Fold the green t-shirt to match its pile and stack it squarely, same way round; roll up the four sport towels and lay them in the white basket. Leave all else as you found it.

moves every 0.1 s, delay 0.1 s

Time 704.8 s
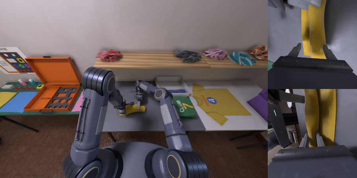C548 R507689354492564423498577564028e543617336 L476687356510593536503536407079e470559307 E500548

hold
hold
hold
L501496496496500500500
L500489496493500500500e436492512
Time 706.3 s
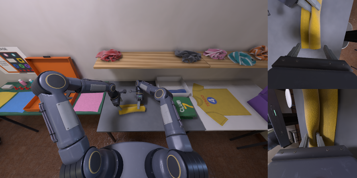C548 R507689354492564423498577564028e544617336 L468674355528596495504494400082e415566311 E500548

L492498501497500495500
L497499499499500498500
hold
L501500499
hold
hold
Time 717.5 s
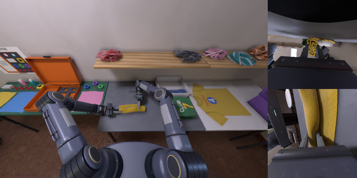C548 R507689354492564423498577564028e544617336 L467689350594534509490500599022e391599314 E500548

hold
hold
R501497496500500500520 L501500499
R501495494500500500530
R501493496
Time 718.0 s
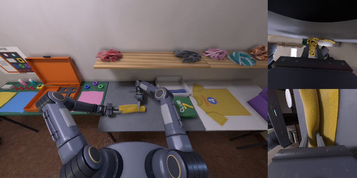C548 R507688354492564423498577564028e544617336 L467689350594534509490500599021e391599314 E500548

R501493499501500500538
R501492503505500501500
R500491507508500501526
R500494507513500500500
R500497505516500500500
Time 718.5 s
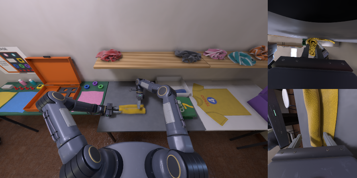C548 R507684356492572432498568573077e548607335 L467689350594534509490500599021e391599314 E500548

R501498501510500501500
R501499500
hold
hold
R501491504508500500503e507488498
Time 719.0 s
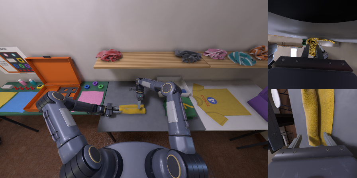C548 R507684357491578438497562579077e551602334 L467689350594534509490500599021e391600314 E500548

R504483509515500501505
R510479508522501505500
R516480503526503510500
R524484494525505516500
R528489487521508519500
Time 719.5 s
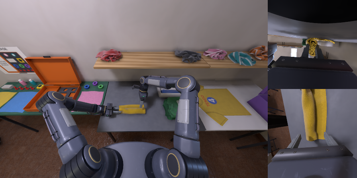C548 R513675359477594474496526596082e571580323 L467689350594534509490500600021e391600314 E500548

R525494486509517515500
R520498489496526511500
R516501493489530510500
R514502495487530510500
R513503496487530509500
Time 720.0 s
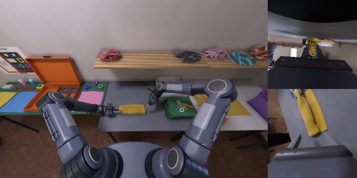C548 R524674354450586489534531589082e591576310 L467689350594534509490500599021e391600314 E500548

R511503496487529509500
R508502497485527507500
R506502498481525506500
R506503499478524506500
R506503498477523506500
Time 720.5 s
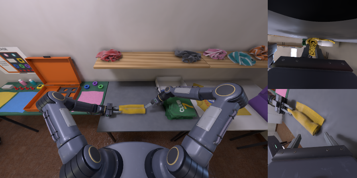C548 R528676353435575493564560547082e598580307 L467689350594534509490500599021e391600315 E500548

R505503498477522505500
R504502499476522505500
R503502499476522506500
R503503499477522506500
R502504499477522505500
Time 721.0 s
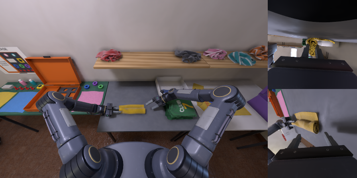C548 R531678353423564492564575487082e599584308 L467689350594534509490500599021e391600314 E500548

R501503499476521505500
R500504500475520505500
R500505499474518504500
R499505499472517504500
R499505499471516504500
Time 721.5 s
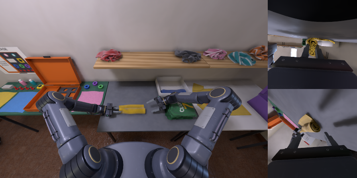C548 R531680353416554493546562437082e600588310 L467689350594534509490500599021e391600314 E500548

R499506499472515505500
R499507499472516505500
R499507499472516504500
R499508499472515504500
R499506500477512504500
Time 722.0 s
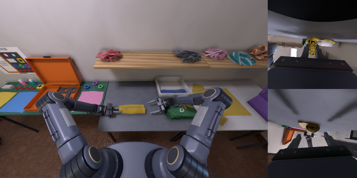C548 R530684353409541493514515402082e598595315 L467689350594534509490500599021e391600314 E500548

R500504500484509503500
R500502499492504501500
hold
R500499499500500500500
R500499499
hold
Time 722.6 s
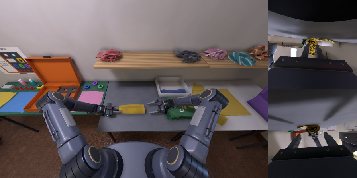C548 R530686353408538494506500400082e597597316 L467689350594534509490500599021e391600314 E500548

R497499499500500497500
R494498498501500494500
R491498498501500491500
R488500498501501489500
R486502498500501491500
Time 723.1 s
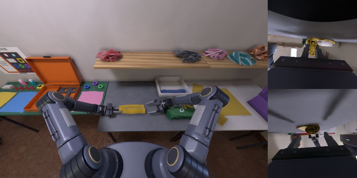C548 R526685353413549495506500400082e593591316 L467689350594534509490500599021e391600314 E500548

R485504497500500494500
R483507498
R483510498500500498500
R486511498
R490509498
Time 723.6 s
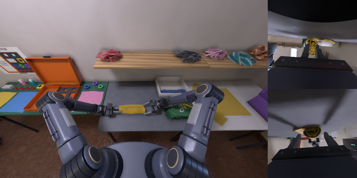C548 R518689352416554495506500400082e589590319 L467689350594534509490500599021e391600314 E500548

R495505499
hold
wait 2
R500499499501500500484
R500499500501500500468
R500498500
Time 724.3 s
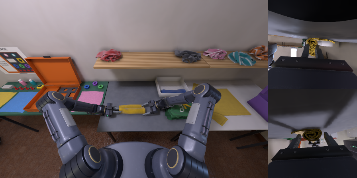C548 R516691352416554496505500400082e588592320 L467689350594534509490500599021e391600314 E500548

hold
hold
hold
hold
R501499499500500500490
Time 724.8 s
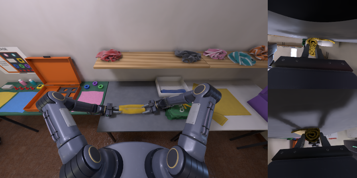C548 R516691352416554496505500400050e588592320 L467689350594534509490500599021e391600314 E500548

R501498499500500500490
R500497499500500500490
R500497499500500500490
R500497499500500500490
R500497499500500500490
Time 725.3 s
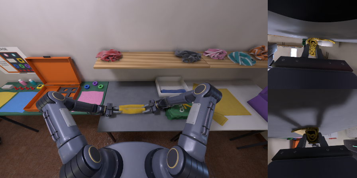C548 R517690352416554496505500400036e588591320 L467689350594534509490500599021e391600314 E500548

R500498499500500500490
R500498499500500500490
R500499499
R500500499500500500495
hold
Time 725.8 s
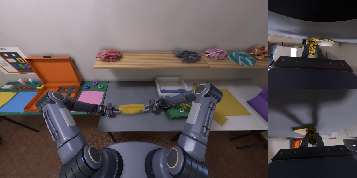C548 R517690352416554495505500400023e588591320 L467689350594534509490500599021e391600314 E500548

hold
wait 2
R500493499500500503500 L500494500500501500497
R499486499500500506500e510503495 L500487500500502501496
R499478499500501510500e514504492 L500479499500503501500
R498473499499501514500 L499474498500504500497
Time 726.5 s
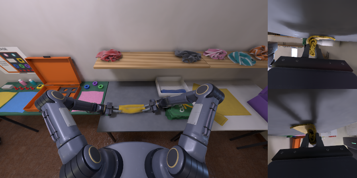C548 R516684352412547496505500400023e592591317 L467684350593535507492500600018e392595314 E500548

R498469499497501515500 L499470498499503497500
R497468498495502514500 L499469499496501494500
R496466496493503513500 L498467497493500490500
R495466495490503513500 L498466496491499488500
R496473495488502512500 L498473495489497488500
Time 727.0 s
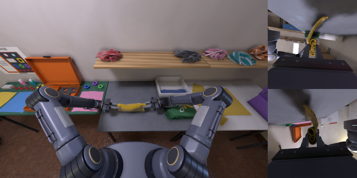C548 R514667351403523496502490401023e597591313 L466667349597523503495510599017e392587310 E500548

R497481496487502510500 L499481495488497490500
R498489496484503506500 L500489496485498492500
R498494496482502502500 L500494496483498495500
R498496496482502501500 L500496496482498497500
R499496496482502501500 L499496496482498498500
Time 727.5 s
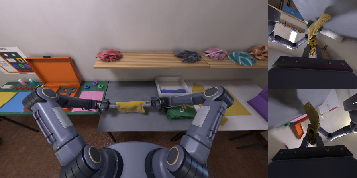C548 R513661350401512495500464407023e597591313 L466661348599512503493536593017e392587309 E500548

R500497496482502501500 L500496496482498497500
R499497496482502501500 L500497496482498497500
R499497496482502501500 L500498497482498498500
R500498496482502501500 L500498497482498498500
R500498496482502501500 L500498496482498498500
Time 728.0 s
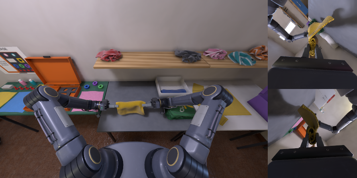C548 R513660348400508496497432427023e595589314 L465660346600509503492568573017e394585310 E500548

R500498496481501500500 L500498496482498498500
R500498496482501500500 L500498496482499498500
R500498496482501500500 L500498496481499499500
R500498496481501499500 L501498496481499499500
R500498496482501499500 L501498496482499499500
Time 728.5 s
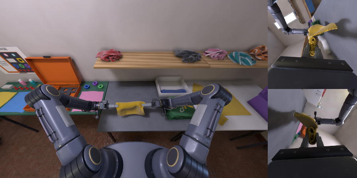C548 R513659346400507496496413452022e593588315 L465659344600507503492587548017e395584311 E500548

R500498496482501499500 L500499495482499499500
R501499495482502499500 L500499495482498500500
R500499495482502499500 L500499496482498500500
R500499496482501500500 L500499496481499499500
R500499496482501500500 L501499496482499499500
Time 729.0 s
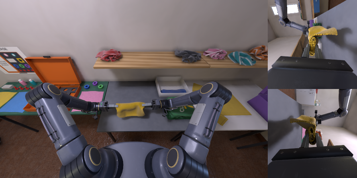C548 R513659344400507496493401488021e590585316 L465659343600507503492599512017e398582312 E500548

R500499496482501499500 L501499496482499499500
R501499495482501499500 L500499495482499499500
R500500496482502499500 L500499495482498500500
R500500496481502498500 L500500496481498500500
R501500496482502498500 L500500496482499500500
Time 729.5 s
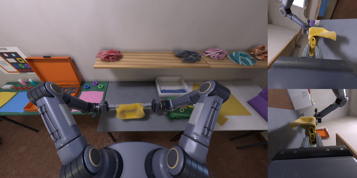C548 R513659342400508496492403523021e588583316 L466659341600508504493597476017e400580313 E500548

R500500496482502499500 L500500496482499500500
R500500496482501499500 L501500496482498500500
R500500496482501498500 L501500496482498500500
R500500496482502498500 L500501496481498500500
R501501495482502498500 L500501496482498500500
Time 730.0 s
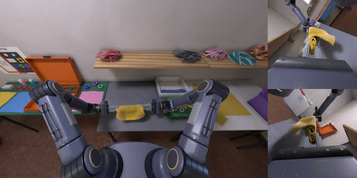C548 R513659341400509497490417555021e586581317 L466659339599509504495583445017e402579314 E500548

R501501495482501499500 L500501496482499500500
R500501496482501499500 L500501496482499500500
R500502496483502498500 L500501496483498500500
R500501496486502498500 L500501496485499500500
R500500497490501499500 L500500496489499500500
